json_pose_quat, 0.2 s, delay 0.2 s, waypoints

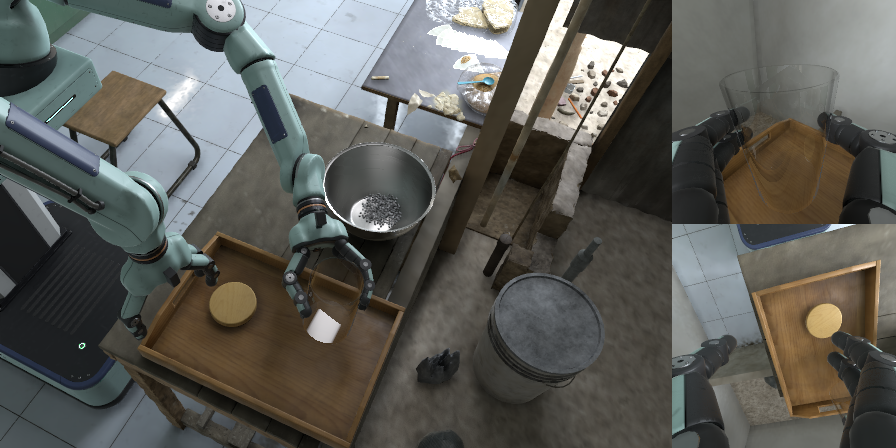R 589 -94 215, 0 0 -100, 27 96 0, 125, tips 0 -75 176, 15 72 178, -15 73 178. L 839 44 179, 62 -77 -17, -76 -64 10, 88, tips 0 56 176, 15 -54 178, -15 -55 178. Camera 1003 -373 1096, -21 52 -83, 91 42 3
{"right": {"position": [0.589, -0.094, 0.215], "rotation": [0.001, -0.138, -0.990, 0.000], "gripper": 0.125, "thumb": [0.000, -0.075, 0.176], "index": [0.015, 0.072, 0.178], "middle": [-0.015, 0.073, 0.178]}, "left": {"position": [0.839, 0.044, 0.179], "rotation": [0.307, 0.705, -0.295, 0.568], "gripper": 0.088, "thumb": [0.000, 0.056, 0.176], "index": [0.015, -0.054, 0.178], "middle": [-0.015, -0.055, 0.178]}}

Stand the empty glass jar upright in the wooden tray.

{"right": {"position": [0.589, -0.093, 0.215], "rotation": [0.001, -0.142, -0.990, 0.001]}, "left": {"position": [0.840, 0.029, 0.120], "rotation": [0.278, 0.693, -0.328, 0.579], "gripper": 0.074, "thumb": [0.000, 0.030, 0.173], "index": [0.015, -0.029, 0.175], "middle": [-0.015, -0.031, 0.176]}}
